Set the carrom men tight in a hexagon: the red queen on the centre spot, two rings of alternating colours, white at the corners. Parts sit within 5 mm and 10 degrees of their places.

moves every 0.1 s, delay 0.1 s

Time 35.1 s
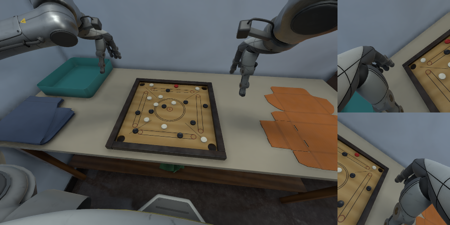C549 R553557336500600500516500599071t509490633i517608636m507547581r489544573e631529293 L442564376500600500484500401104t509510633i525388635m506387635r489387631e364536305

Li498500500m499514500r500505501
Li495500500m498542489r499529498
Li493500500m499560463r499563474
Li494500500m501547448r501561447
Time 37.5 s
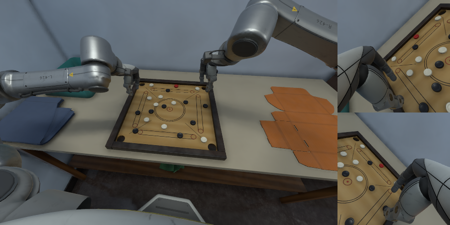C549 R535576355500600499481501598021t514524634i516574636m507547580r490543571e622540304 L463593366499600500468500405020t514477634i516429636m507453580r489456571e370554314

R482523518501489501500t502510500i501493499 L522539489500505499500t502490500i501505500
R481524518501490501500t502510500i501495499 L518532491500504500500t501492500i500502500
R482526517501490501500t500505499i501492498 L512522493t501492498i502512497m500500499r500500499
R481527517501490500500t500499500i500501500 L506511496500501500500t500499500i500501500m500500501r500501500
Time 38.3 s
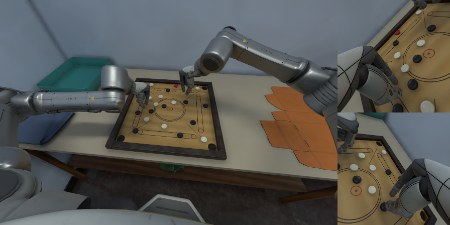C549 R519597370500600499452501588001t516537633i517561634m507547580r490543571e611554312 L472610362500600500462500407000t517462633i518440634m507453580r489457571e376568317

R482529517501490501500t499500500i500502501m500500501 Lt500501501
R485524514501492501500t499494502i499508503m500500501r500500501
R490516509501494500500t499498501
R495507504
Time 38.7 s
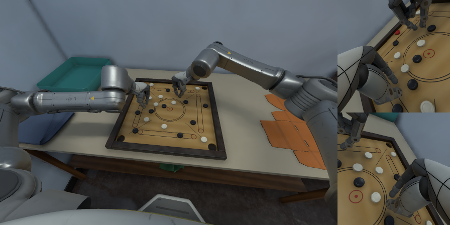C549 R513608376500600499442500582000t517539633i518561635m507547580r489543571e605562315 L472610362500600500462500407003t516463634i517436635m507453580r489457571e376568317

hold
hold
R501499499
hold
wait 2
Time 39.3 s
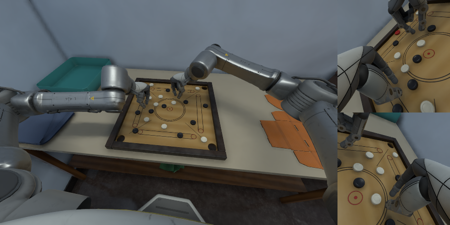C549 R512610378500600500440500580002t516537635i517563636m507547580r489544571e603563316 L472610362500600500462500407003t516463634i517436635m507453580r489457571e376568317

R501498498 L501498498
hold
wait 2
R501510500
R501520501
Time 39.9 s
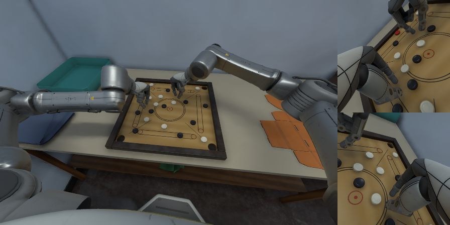C549 R512610378500600500440500580002t516537635i517563636m507547580r489544571e603563316 L472609361500600500462500407003t516463634i517436635m507453580r489457571e376568317

R501521501
R501514500
R501508499
R501506498
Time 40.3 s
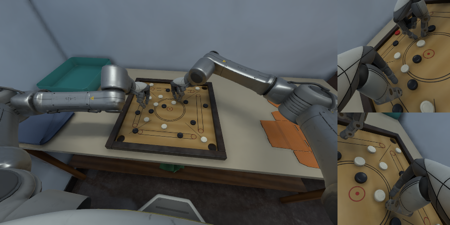C549 R512617378500600500440500580002t516537635i517564636m507547580r489544571e603567315 L472609361500600500462500407003t516463634i517436635m507453580r489457571e376568317

hold
hold
R496499495 L501501500
R491497489i499501500 L501503500
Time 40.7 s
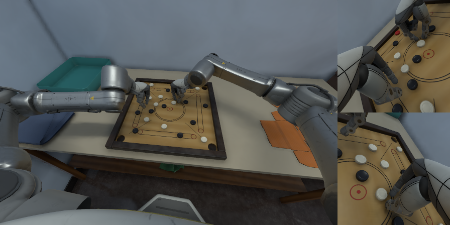C549 R512618378500600500440500580002t516537635i517564636m507547580r489544571e603568315 L472609361500600500462500407003t516463634i517436635m507453580r489457571e376568317

R486497477e496504501 L501507500
R483497468500501500500 L501509500
R483499466500506500500 L501508500
R485499470500511500500 L501505500
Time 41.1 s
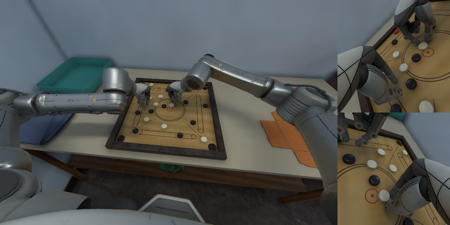C549 R508618372500600500441500580002t516537635i517564636m507547580r489544571e602569315 L472612362500600500462500407003t516463634i517436635m507453580r489457571e376570317

R488499478499510501500
R492499486499506500500
R496499493
hold
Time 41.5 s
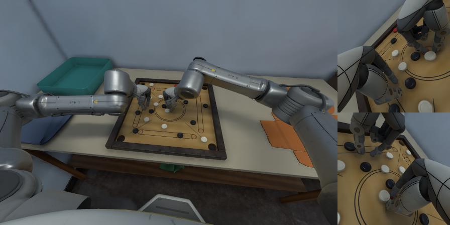C549 R502618362499600500451500587002t516537635i517564636m507547580r489544571e599569317 L472614362500600500462500407003t516463634i517436635m507453580r489457571e376571317

hold
R501499499
R501497499
R502490499
R504483499501501500500
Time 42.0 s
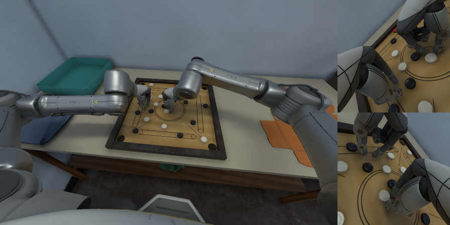C549 R501618361500600499451501587002t516537635i517564636m507547580r489544571e599569317 L472614362500600500462500407003t516463634i517436635m507453580r489457571e376571317

R507484495501505500500
R509489487500511500500
R513491476499520500500
R517490468500527500500e500500500 L501500499
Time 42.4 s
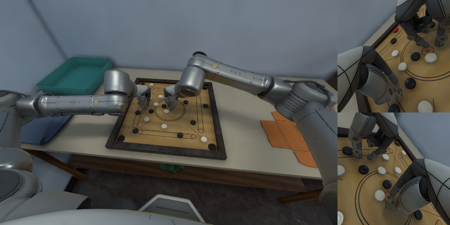C549 R503612359500600500458500591002t516537635i517564636m507547580r489544571e600565317 L472614362500600500462500407003t516463634i517436635m507453580r489457571e376571317

R520491463500530500500 L502507498
R520494462500531500500 L504513497
R520499463500531499500e489487508 L511511497
R519504463499531499500e485475511 L518504497500498500500
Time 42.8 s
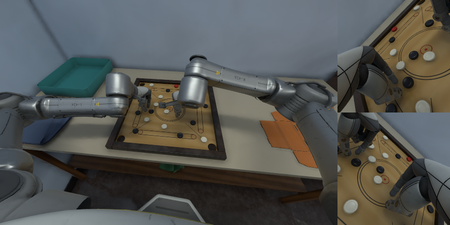C549 R511609345498600500497500600002t516537635i517564636m507547580r489544571e600566318 L473617362500600500462500408003t516463634i517436635m507453580r489457571e377573317

R520507463499532498500e480473512 L527499497501497500500
R519509464499530498500e478477511 L531498498501496500500
R515509472499523499500e482480508 L527499498500496500500
R510507482499515499500e487487505 L519499499500497500500
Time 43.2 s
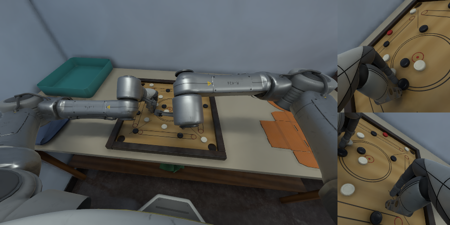C549 R517612333499600501534500594002t516537635i517564636m507547580r489544571e593556322 L481618361500600500465500406003t516463634i517436635m507453580r489457571e386579323

R505503491499508499500e493491503 L509499499
Re498498501
hold
L501499499
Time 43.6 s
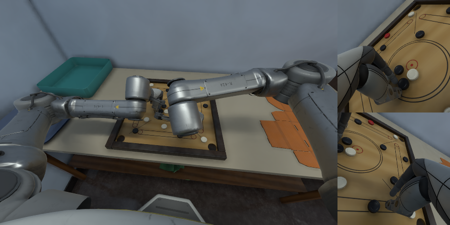C549 R521614326499600500552500586002t516537635i517564636m507547580r489544571e590552323 L487618361500600500468500405003t516463634i517436635m507453580r489457571e391580326

L501498499
Re499494500 L499491499
R500499498500501500500e497490501 L497483501
R497497493500506500500e489489504 L500483509500502500500
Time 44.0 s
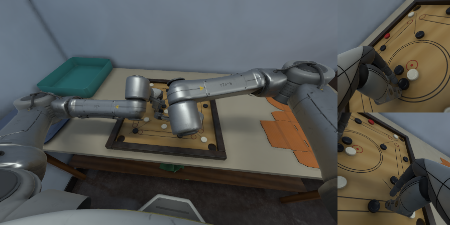C549 R520614326500600500552500586002t516537635i517564636m507547580r489544571e589552323 L487617361500600500468500405003t516463634i517436635m507453580r489457571e391580326

R493497487500511500500e477489507 L504488519500505500500e501493504
R491499485500514500500e472490507 L508491534500509500500e507486509
R492502487500513500500e475491506 L512490546500512500500
R496505492500508500500e483493504 L514491552500514500500
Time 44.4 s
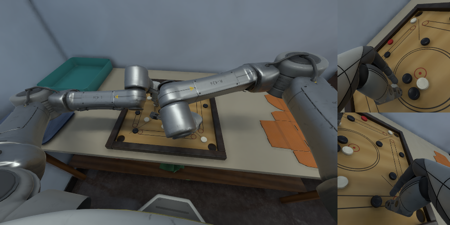C549 R518613323500600500562500578002t516537635i517564636m507547580r489544571e582547326 L488612369500600500461500408003t516463634i517436635m507453580r489457571e392575328

R499507496e494495501 L515494553501514500500
R501508499e496495501 L514497553501514499500
R500509500e497494500 L514502553501514499500
R496506506500501500500e494487501 L513506553501515499500
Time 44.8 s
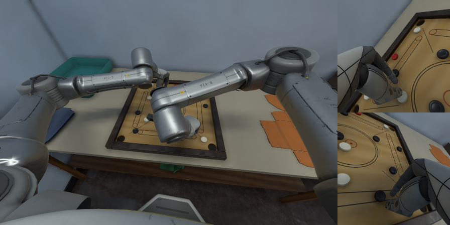C549 R517617321500600500568500574002t516537635i517564636m507547580r489544571e576545327 L494610390499600499444499417003t516463634i517436635m507453580r489457571e399569334

R491503515499504500500e490482501 L513511550501514499500
R487498528500511500500e482472501 L510506540502510499500
R486500538500516500500e476470500 L507507524502506500500
R486498547500515500500e478473499 L503502511502503500500
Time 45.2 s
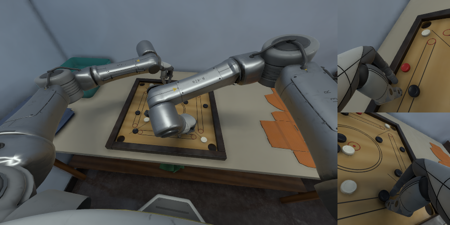C549 R514619327500600500573500569002t516537635i517564636m507547580r489544571e571538327 L499613410500600499430499429003t516463634i517436635m507453580r489457571e410567339

R488498549500510501500e484487499
R491498544501506501500e492499500
R494498537501504501500e494506501
R496499527501503500500
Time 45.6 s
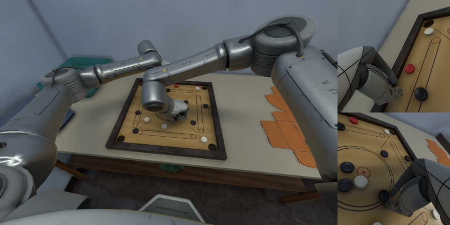C549 R509618346500600499583500556002t516537635i517564636m507547580r489544571e563530327 L500614413500600500428500431003t516463634i517436635m507453580r489457571e413567340

R497500517501503500500
R498499507
hold
R501499499
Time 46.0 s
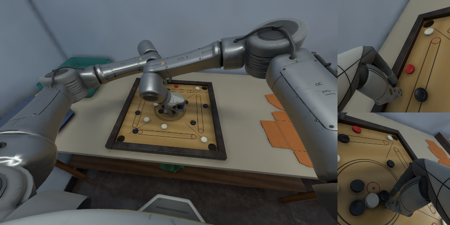C549 R507618354500600500585500552002t516537635i517564636m507547580r489544571e561532327 L500614413500600500428500431003t516463634i517436635m507453580r489457571e412567340

hold
R501498499
R502491497
R502484496500499500500 L502499499
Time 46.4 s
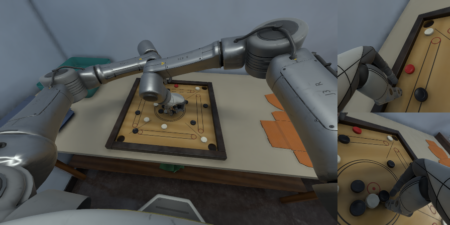C549 R507618355500600500585500552002t516537635i517564636m507547580r489544571e561532327 L500614413500600500428500431003t516463634i517436635m507453580r489457571e412567340

R501485495500495500500 L511499497
R498490494500490500500 L518499496
R496492492500483500500 L515502497
R494491491500477500500 L507504498
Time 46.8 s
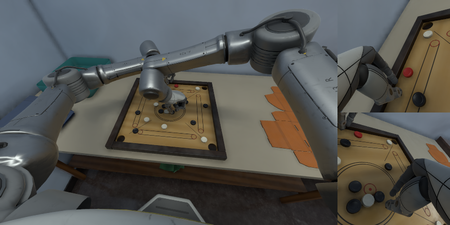C549 R507613353500600500581500558002t516537635i517564636m507547580r489544571e563528327 L503614413500600500428500431003t516463634i517436635m507453580r489457571e415567341

R492491489500473500500 L501508498
R492490489500472500500 L502509498
R493490489500472501500 L510507498
R493491489500472501500 L520502497
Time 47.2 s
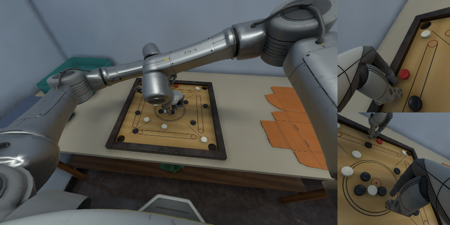C549 R504609350501600500556499583002t516537635i517564636m507547580r489544571e567522325 L505617412500600500428500431003t516463634i517436635m507453580r489457571e416569341

R493492489500472500500 L528499496
R493493489500473500500 L531499495500501500500
R493494489499473501500 L532499494500502500500
R493494490499472501500 L531498492500505500500
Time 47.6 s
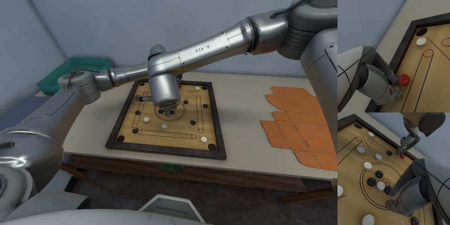C549 R500606345501600500520500598002t516537635i517564636m507547580r489544571e572517323 L515618411500600500427500431003t516463634i517436635m507453580r489457571e424570343

R493495490500472501500 L527498487500509500500
R492496489500472501500 L520499483501512500500
R492497489500473500500 L513499483501513500500
R492497489500473500500 L508499485500512500500
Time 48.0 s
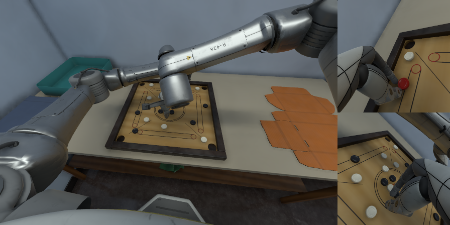C549 R497605342500600500480500598002t516537635i517564636m507547580r489544571e580516321 L525618407500600500420500440003t516463634i517436635m507453580r489457571e430570344

R492498490500473501500 L506498487500513500500
R493498490499472501500 L504498488500515500500e502493502
R493499490499472501500 L503499490500520500500
R493499490499474501500 L502499491499523500500
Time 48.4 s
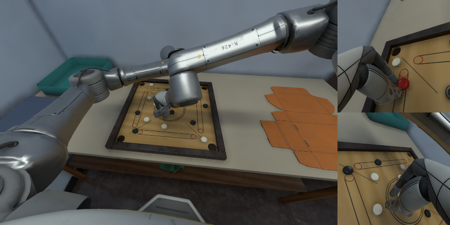C549 R494604338500600500448500586002t516537635i517564636m507547580r489544571e586516319 L528618402500600501411500453003t516463634i517436635m507453580r489457571e431569344

R494500492500480501500 L502499491499525500500
R496500495500487501500 L501498490500525499500
R498500497499494500500 L499499488500526500500
R500499498499498500500 L497499486500526500500
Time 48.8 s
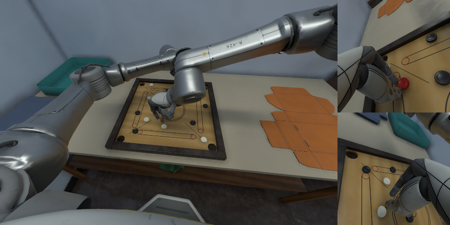C549 R491604335500600501422500563002t516537635i517564636m507547580r489544571e589516318 L529618398500600500401500489003t516463634i517436635m507453580r489457571e433567345

L495499484499526500500
L490499480499525500500
R500500499 L480499473500522501500
L470499467500518501500
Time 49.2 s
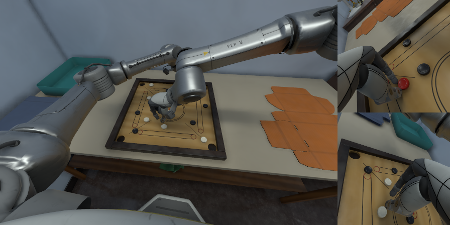C549 R491604335500600500421500561002t516537635i517564636m507547580r489544571e590516318 L527618393501600500402501521003t516463634i517436635m507453580r489457571e436567345

L462499464500508501500e456503492
Re498498500 L460500464499499500500e448502488
L464500466
L471500469499499500500
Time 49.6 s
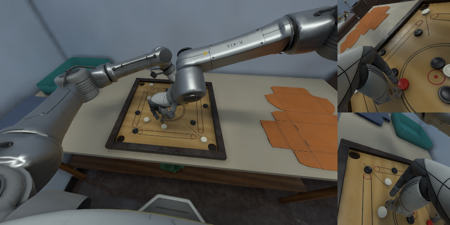C549 R491604335500600500421500561002t516537635i517564636m507547580r489544571e589516318 L515618380500600501408500539003t516463634i517436635m507453580r489457571e418568342

L482500476499504501500
L490500483499506501500
L496499490499505501500
hold
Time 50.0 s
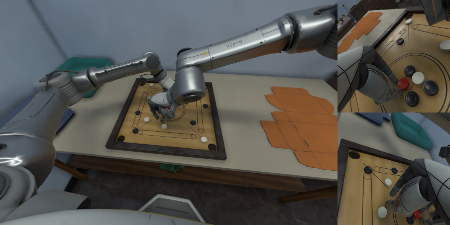C549 R491604335500600500421500561002t516537635i517564636m507547580r489544571e589516318 L505618369501600501409500541003t516463634i517436635m507453580r489457571e408569338

hold
hold
hold
R502509496 L501491501
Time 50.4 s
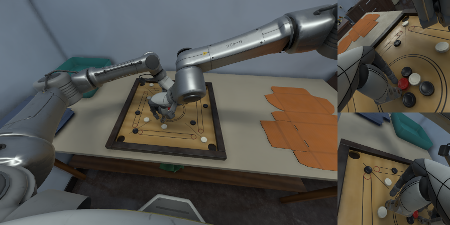C549 R491604335500600500421500561002t516537635i517564636m507547580r489544571e589516318 L504618368500600500410500543003t516463634i517436635m507453580r489457571e407569338

R503519493 L502484503
R503524491 L500485503501497500500
R502523493 L497493502500493500500
R501521495 L493496502500488500500
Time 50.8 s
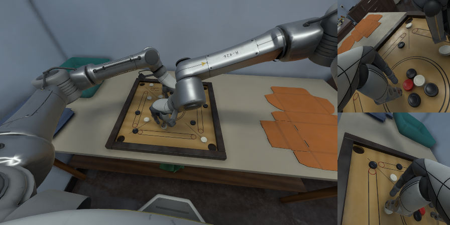C549 R492612333500600499421500561002t516537635i517564636m507547580r489544571e589520320 L504613369500600500409500541003t516463634i517436635m507453580r489457571e407567338

R502518498 L491496503500484500500
R505511504 L489497504500482500500
R510504512 L490498504500482500500
R518500522 L490500504500482500500
